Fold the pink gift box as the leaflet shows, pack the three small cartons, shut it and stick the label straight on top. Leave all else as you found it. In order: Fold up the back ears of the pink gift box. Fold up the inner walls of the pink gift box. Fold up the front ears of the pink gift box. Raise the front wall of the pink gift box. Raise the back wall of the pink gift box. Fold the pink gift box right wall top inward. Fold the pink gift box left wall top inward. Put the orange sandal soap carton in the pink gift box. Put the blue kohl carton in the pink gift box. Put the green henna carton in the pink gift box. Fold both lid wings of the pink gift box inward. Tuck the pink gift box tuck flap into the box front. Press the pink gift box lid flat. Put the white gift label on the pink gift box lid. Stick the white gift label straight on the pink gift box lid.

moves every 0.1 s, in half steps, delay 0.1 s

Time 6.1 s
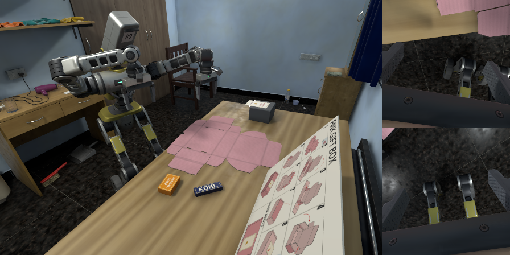C530 R439584456500600500421500439110e368541452 L515601516500600500421500439110e504557587

hold
R500496500 L500496500
R500484500e500484500 L500484500e500484500
R500470500e500468500 L500470500e500468500
R500458500e500458500 L500458500e500458500
R500450500e501456502 L500448500e499456498
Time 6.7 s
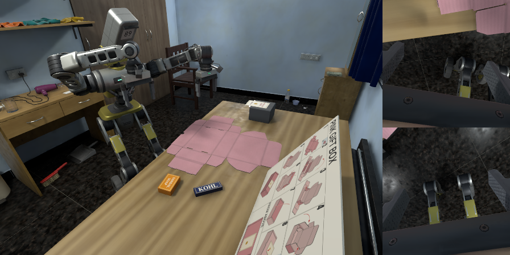C530 R439579455500600500421500439110e368537452 L515596516500600500421500439110e504554587

R500448500e501456502 L500448500e499456498
R500456500e500458500 L500456500e500458500
R500458500e500458500 L500460500e500458500
R500460500e500458500 L500460500e500458500
R500460500e500458500 L500460500e500458500
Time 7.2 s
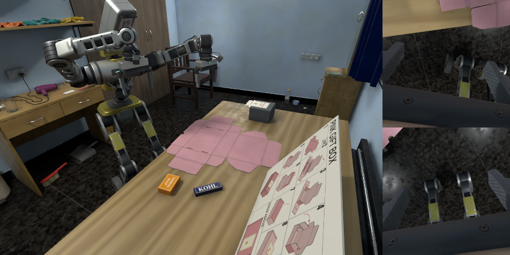C530 R439565455500600500421500439110e368523452 L515582516500600500421500439110e504539586

R500462500e500458500 L500460500e500460500
R500460500e500460500 L500460500e500460500
R500460500e500460500 L500462500e500460500
R500468500e499464498 L500470500e501462502
R500484500e499476496 L500484500e501474502
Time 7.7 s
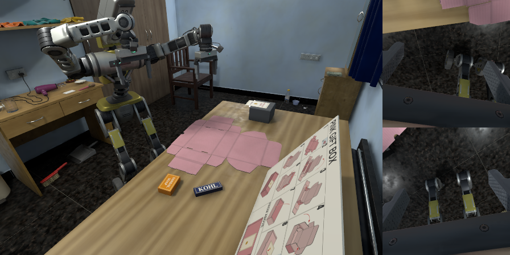C530 R439555456500600500421500439110e368512452 L515571516500600500421500439110e504528586

hold
hold
hold
hold
R506502501501500497500 L498500497
R533518499510504486500 L485512486493504500500
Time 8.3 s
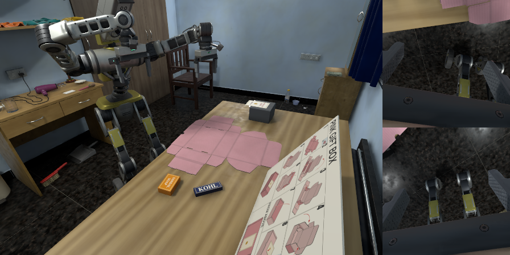C530 R439555455500600500421500439110e368511452 L515571516500600500421500439110e504527587

R563536501521512474500 L466526475485508503500
R587546511538532467500 L429536471481496518500
R595544525552550467500 L396538471482480534500
R580532535560562478500 L381524482491462547500
R559514540565566492500e505542487 L379508493502450557500e500514514
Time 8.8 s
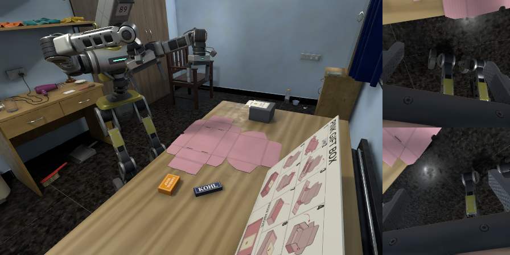C530 R458565459528592527412536469110e372525447 L497579510484598486428479434110e505533589

R544500540570566503500e502534492 L382492500513444561500e502508513
R536492536570562511500 L388480506521442563500e500508510
R531486532571558519500 L395470509531444566500e500506510
R529480529573556525500 L403460510538446566500
R524478525572552528500 L415452510547448565500
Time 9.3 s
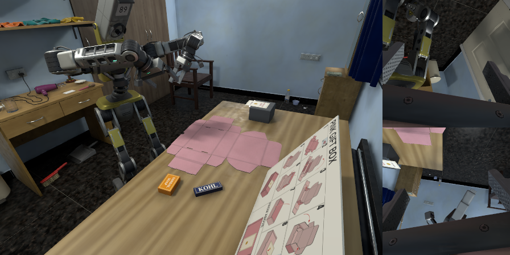C530 R469563469546567558413520545110e373533445 L467575510441579482488469406110e505535592

R522476521572548531500 L421446508553450563500
R521474517574544534500 L428442508554454562500
R519472514575540536500 L435438508557458563500
R516470509575536539500 L446434505562464562500e498500508
R514470503574530542500 L456432503566470562500e498496508
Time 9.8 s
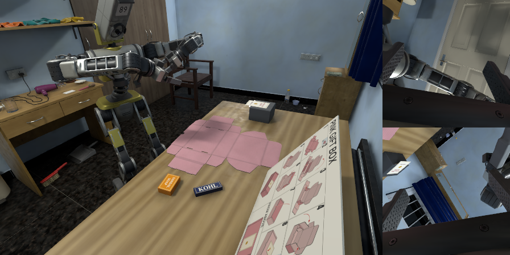C530 R475556474557538573444453568110e372540444 L447559512412543480533527410110e505536595

R513470498574526542500 L466430504568476560500e498498508
R512470499574522542500 L474430501569478559500
R509468496575520543500e493508497 L480428499571482558500
R509470492575516543500 L484428498570488561500
R507472488577512542500 L493430497572494563500
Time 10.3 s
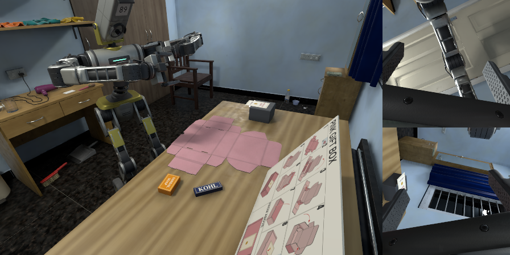C530 R478549474564512576483406529110e372543443 L440542512403508476519584450110e504536597

R504472485577506542500 L504432495572500563500e498498508
R503472483577502542500 L508434494570504561500e498496511
R502472482577500542500 L514436493569508562500e498498511
R499474481577496539500 L520438494568512565500
R497476478577492539500 L526442492565516564500
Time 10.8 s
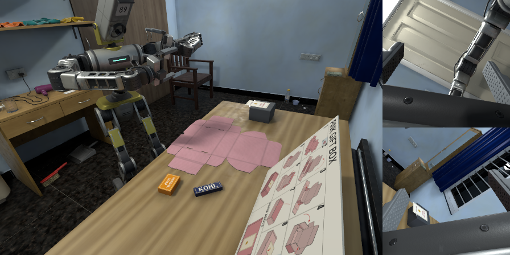C530 R479541470569485571523412459110e370547443 L440524511410470469464592514110e504537599

R500480471579490538500 L534450486564516565500
R505484465579492538500 L540460477567516566500
R511496456577498539500e488510496 L544476465568512565500e496502515
R516506448577502539500e485508496 L546494454569508562500e496500515
R522524439574508542500 L547520444573502557500e495504518
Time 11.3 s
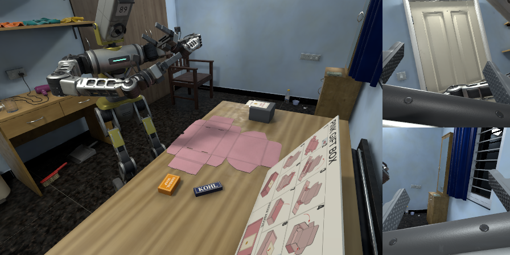C530 R481537459577462552549483415110e367552442 L451512504436444448428522566110e502538604

R528542430569516545500 L548548439577494549500e493506522
R528566423560526549500 L546582440581484534500e490502524
R524588421549534551500 L543608446584478520500
R514600428533538552500 L542622462578474505500
R501598437518538548500 L539624479569474492500
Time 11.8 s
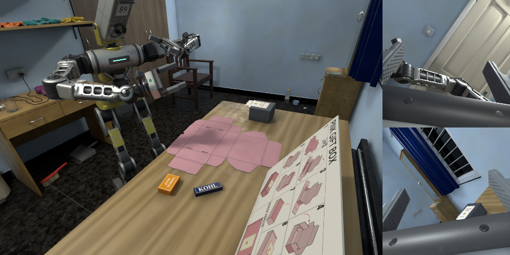C530 R487554440597482513521551416110e362556441 L464531489461479410425451544110e500539610

R490580456510528539500 L533598495553480488500e491474511
R484562470506520530500 L528570505538484489500e490456510
R483548478504516524500 L527558511531486489500e490462510
R477554480504518527500 L531564517534484489500e492490510
R452576475504524541500 L548590542551478487500e492532524
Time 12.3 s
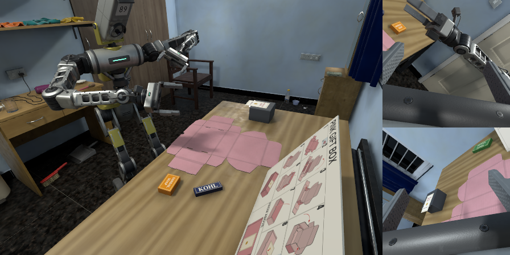C530 R484572430599514491484558420110e358569442 L472554490478522405415447507110e498533612

R420596475505532554500 L564614573568470483500e491552533
R392596486506534562500 L568618604577470482500e489558534
R374588499503530565500 L568608625581470484500e488548532
R354572510500524568500 L559592648583472487500e483538528
R341556519498520569500 L547574662581476491500e484532526
